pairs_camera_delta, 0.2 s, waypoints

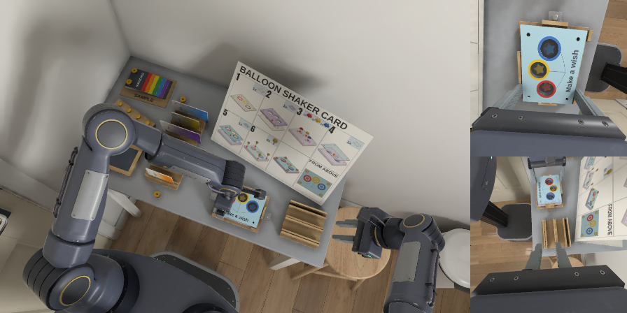R 271 193 926, -51 14 85, 34 -87 35, 27. L -23 129 1094, -5 35 94, -35 87 -34, 104. Base. Camera 1109, 4 -35 -94

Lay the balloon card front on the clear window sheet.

R: position x=+0 y=+0 z=+0 | L: position x=+0 y=+0 z=+0 rotation rx=+0.0 ry=+0.1 rz=+0.0 grip=+6 | base forward=+0 left=+0 turn_left=+0.0
